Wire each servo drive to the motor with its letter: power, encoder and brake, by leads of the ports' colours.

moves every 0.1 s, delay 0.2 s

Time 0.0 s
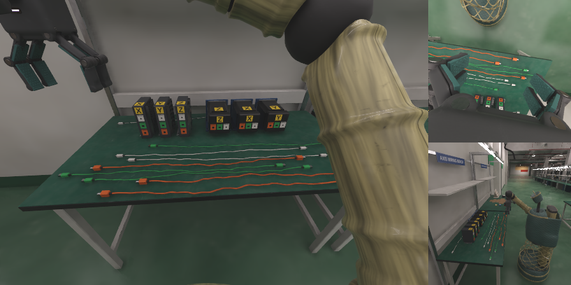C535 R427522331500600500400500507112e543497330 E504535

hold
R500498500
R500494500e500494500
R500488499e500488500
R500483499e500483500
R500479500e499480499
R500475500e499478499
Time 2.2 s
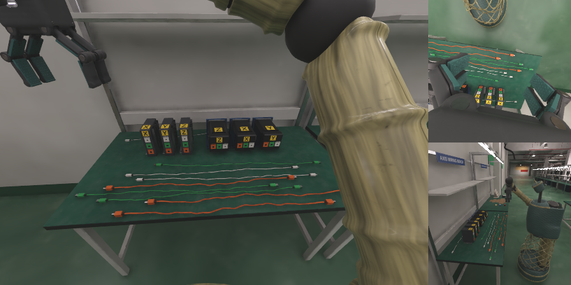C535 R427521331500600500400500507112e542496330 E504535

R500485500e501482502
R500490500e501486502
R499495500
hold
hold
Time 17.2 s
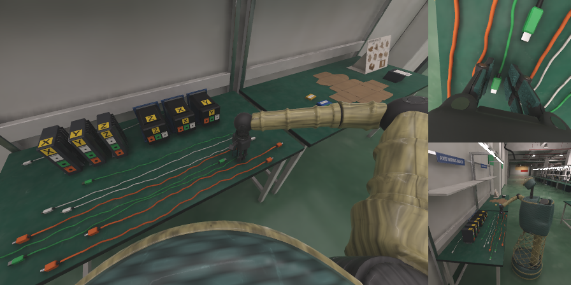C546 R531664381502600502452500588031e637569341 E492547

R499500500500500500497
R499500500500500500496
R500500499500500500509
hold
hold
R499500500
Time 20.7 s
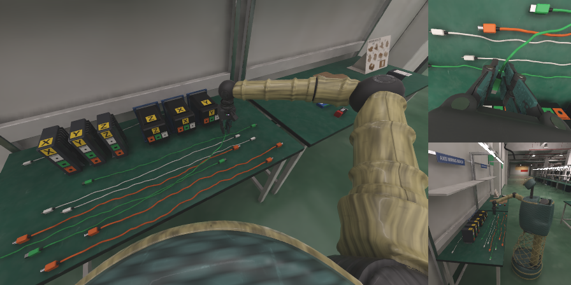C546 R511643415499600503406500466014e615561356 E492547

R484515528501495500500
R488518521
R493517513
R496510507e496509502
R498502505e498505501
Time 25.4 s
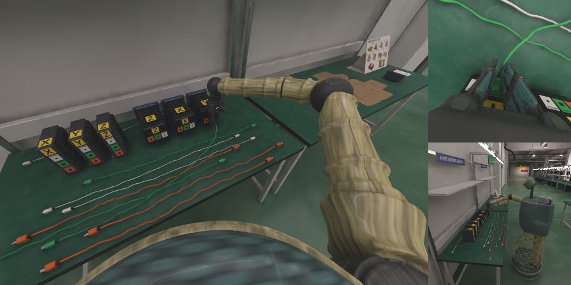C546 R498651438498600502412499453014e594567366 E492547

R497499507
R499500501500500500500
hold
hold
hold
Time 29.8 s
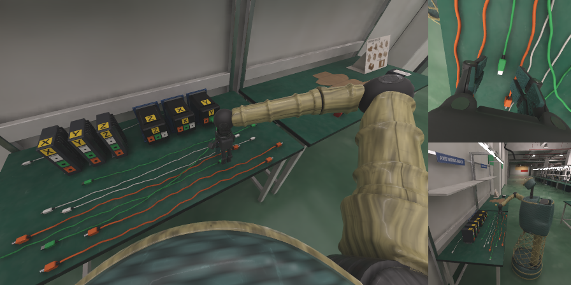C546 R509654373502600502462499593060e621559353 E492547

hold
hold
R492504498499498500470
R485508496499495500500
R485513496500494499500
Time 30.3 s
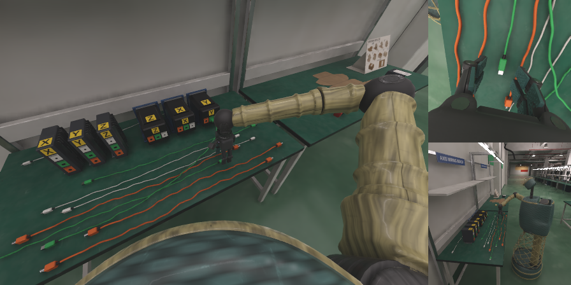C546 R508655373502600501461500592055e619559353 E492547

R490516496500495500500e489510507
R494516496500497500500e494512505
R496515498
R497512499
R498507499
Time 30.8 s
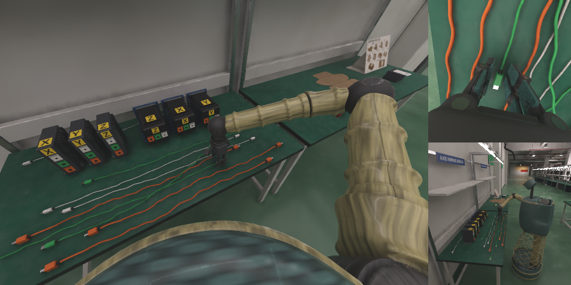C547 R503664371503600501454500589030e613564357 E492547

hold
R500504499500499500490
R499504499500499500490
R499504500500500500490
R500503500500500500480
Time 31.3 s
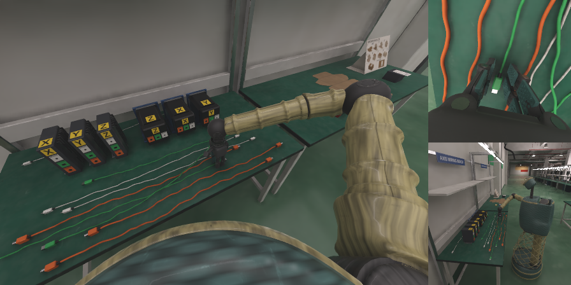C546 R503665371502600501454500589019e613565358 E492547

R500503501
hold
hold
hold
R497492503
R493480507500499499500e497491501
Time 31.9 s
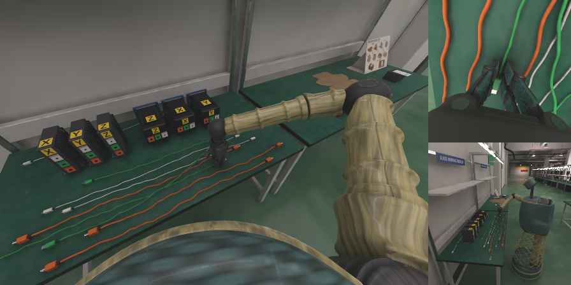C546 R503665371502600501454500589014e614564358 E492547

R490470509500490499500
R487467511500480500500
R485471513500474500500e491484503
R484477515499471500500e488491505
R482482517499469500500e487494506
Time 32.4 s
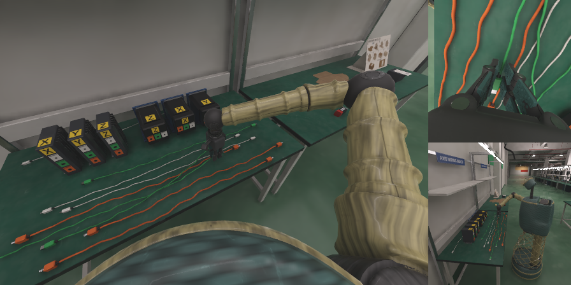C546 R498651375502600502437500577014e610556358 E492547

R480486518500469500500e484495507
R478489519501469500500e481498508
R477493521501469500500e479500509
R478497521500470500500e478502509
R478499521500470500500e480502508
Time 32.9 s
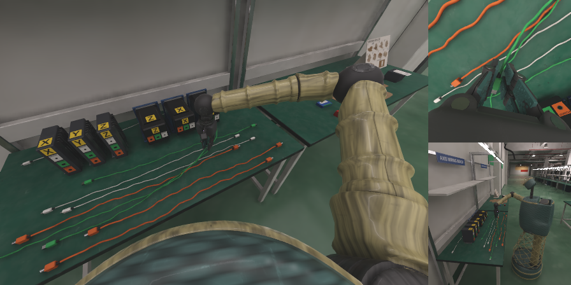C546 R487643385501600502404500529014e600555363 E492547

R477500521500469501500e479505508
R477500522500469501500e478506508
R476501523500471500500e477506508
R475503525501475500500e472508509
R477509526501485500500e473510508
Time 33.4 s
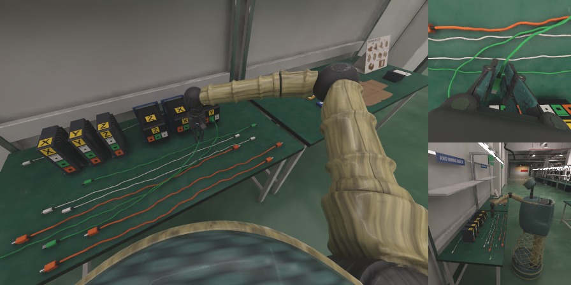C547 R475643397500600501404500471014e587558367 E492547

R481515526e475513507
R488518520
R493517512
R497510507
R497503505
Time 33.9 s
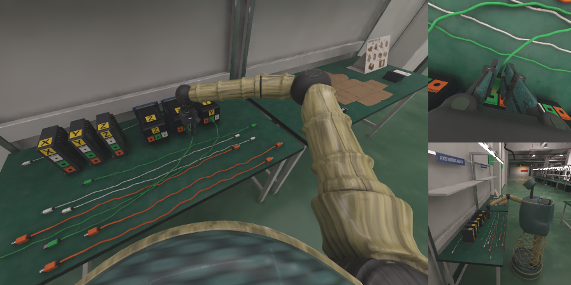C547 R465650410500600501411500454014e575564371 E492547

R497500504
R498500503
hold
R500499501
hold
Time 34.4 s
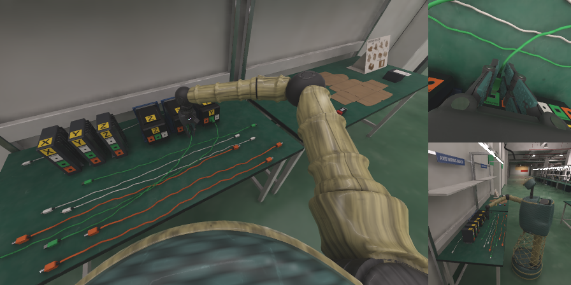C547 R463651413499600502411500454014e573564371 E492547

hold
hold
hold
R498499500
R497499501
R497500503
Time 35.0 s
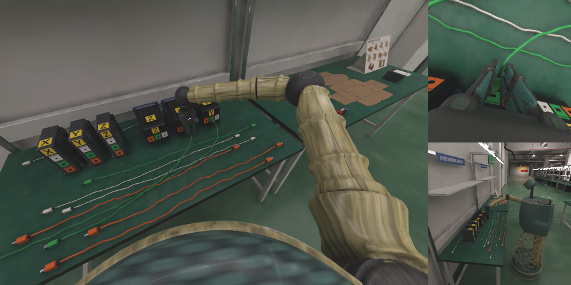C547 R463651413499600502411500454014e573564371 E492547

R498500505
R498500505e497505501
R497499505
R497500505
R497500506
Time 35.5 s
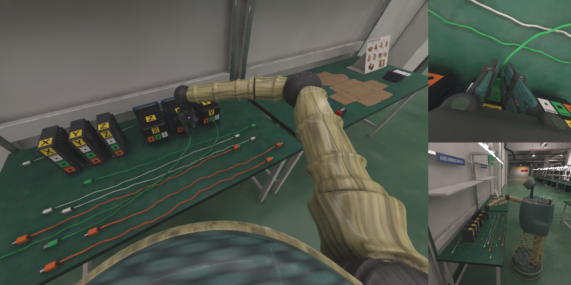C546 R461651415499600501411500454014e571565372 E492547

R496500506
R496500507
R496501509
R495501510
R495501510
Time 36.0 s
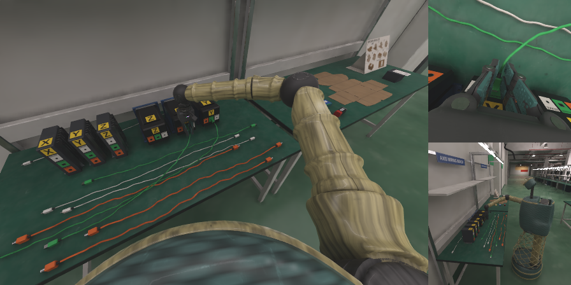C546 R460651417500600500411500454014e568565372 E492547

R494500511
R493501513
R499501501501500501500
hold
hold
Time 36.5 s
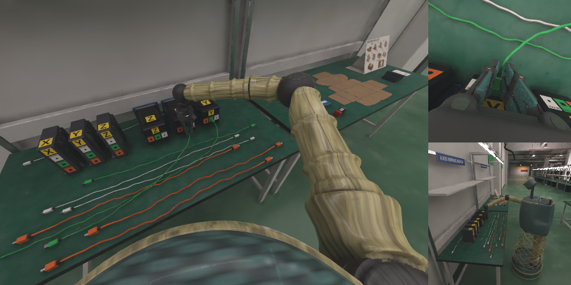C546 R460651418501600499411500454015e567565372 E492547

hold
hold
R499500501
R500500500502500501500
R501500499
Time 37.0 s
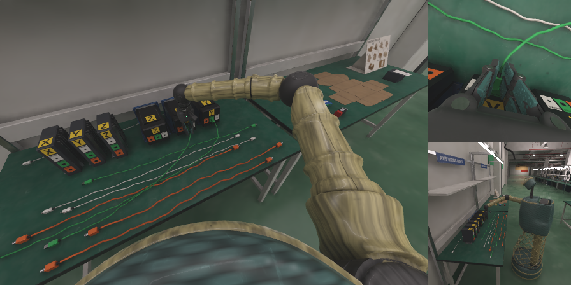C546 R460651418500600500411500454014e568565372 E492547

hold
hold
R500499499
R500499499500500500510
R500499500
hold
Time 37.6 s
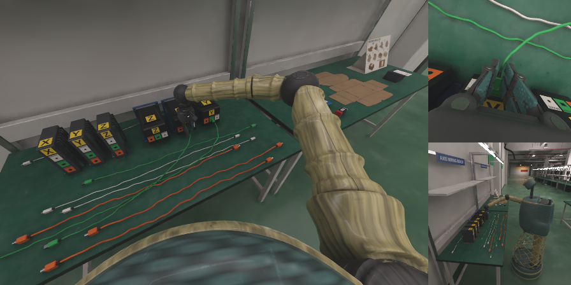C547 R460651417499600501412500453017e569564372 E492547

R498500499
hold
R499500500
hold
hold
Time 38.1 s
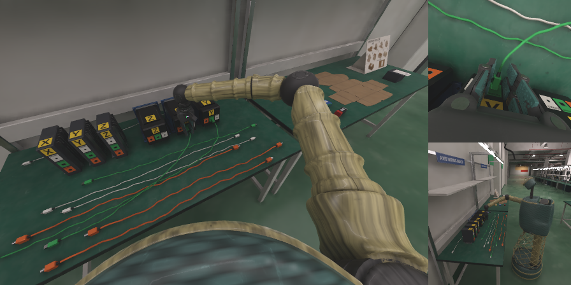C546 R460651418499600502411500453025e568564372 E492547

hold
R503492494e507499499
R506484488
R509477482
R510474476500500500535
R509475472e520483494
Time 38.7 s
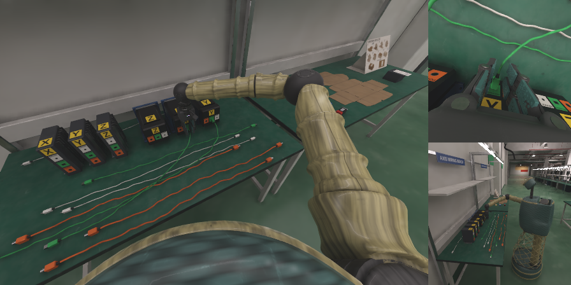C547 R462645413499600502411500453025e573560371 E492547

R508478470e517488495
R508482468e515489495
R507484467e513489495
R505488472
R503493481
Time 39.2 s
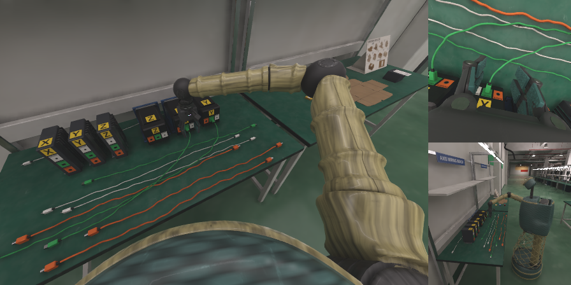C547 R467634396499600503411500454060e583553368 E492547

R501497491
R500499497
hold
hold
hold
B500500505
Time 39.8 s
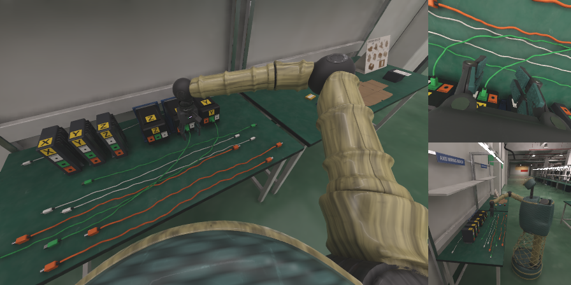C546 R468632391499600502411500454060e585550367 E492547

B500500515
B500500526
R498500500 B500500536
R498500500 B500500545
R498500499 B500500553
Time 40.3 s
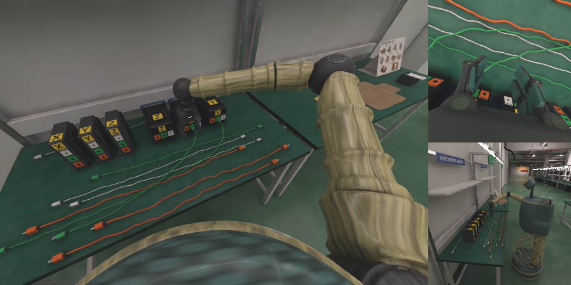C547 R468632391499600502411500454060e584550367 E492547

B500500561
B500500567
R499500500 B500500572
R499500500 B500500576
B500500578
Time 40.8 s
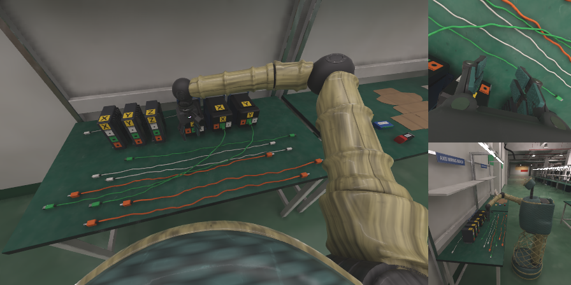C547 R468632391499600502411500454060e584550367 E492547

B500500578
B500500577
B500500575
B500500571
B500500566
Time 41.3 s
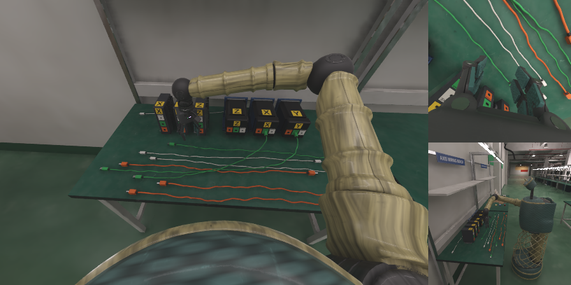C547 R468632391499600502411500454060e584550367 E492547

B500500559
B500500551
B500500543
R501499500 B500500534
B500500524
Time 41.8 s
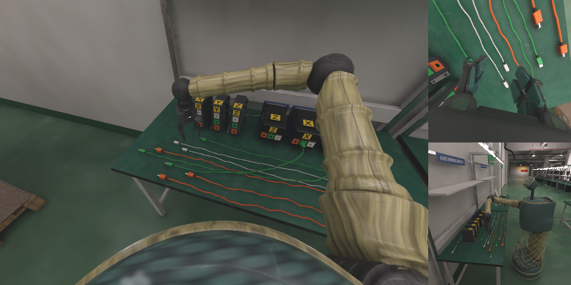C547 R468632391499600502411500454060e584550367 E492547

R502500500 B500500513
hold
hold
hold
hold
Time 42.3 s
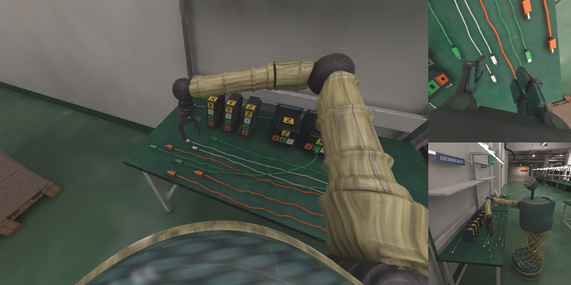C546 R468632391499600502411500454060e584550367 E492547

R502503489501496500500
R506507477501492501500
R509511465502484502500e518505496
R511516457504476503500e522510495
R512521455504474503500e522512495
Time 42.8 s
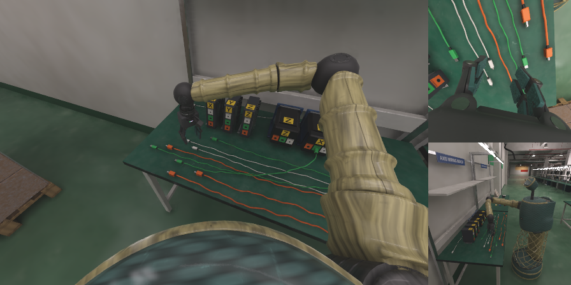C546 R470635382497600504419500442060e589551366 E492547

R510525457503474504500e519515496
R509528462502474504500e519516496
R508530466501476504500e515519497
R507525474501484503500e510517498
R504516483501492501500e505511500
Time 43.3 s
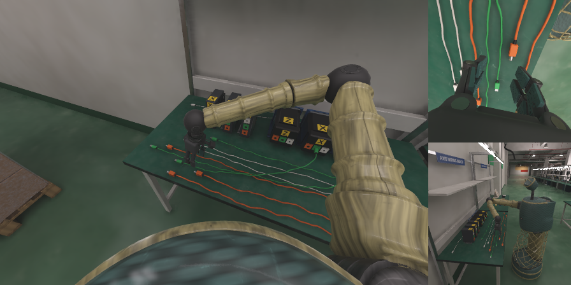C547 R476649360487599506456500410060e599559364 E492547

R501508492500497500500e502506500
R500503498
hold
hold
hold
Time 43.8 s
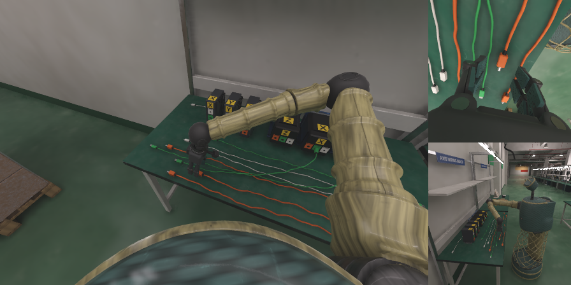C547 R477653355485599506463500407060e600562363 E492547

hold
hold
R507503496500500500471
R514508492500501500500
R516513492
R514515494
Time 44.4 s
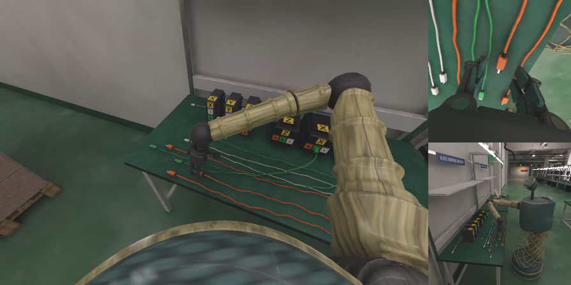C546 R480655353486599506462500407036e603562362 E492547

R509517496e507511498
R505517497e504514499
R502512499500501500500
R501507499
hold
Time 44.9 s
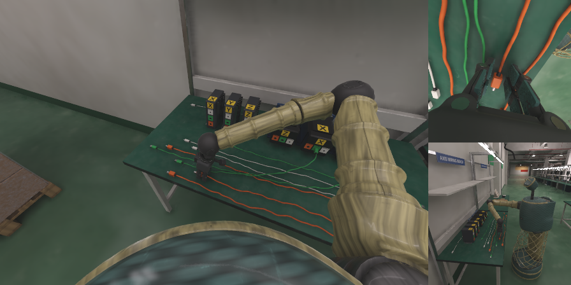C547 R485662351486599506461500408031e607567361 E492547

R500504500500500500490
R500504500500500500490
R500504500500500500490
R499504500500500500479
hold
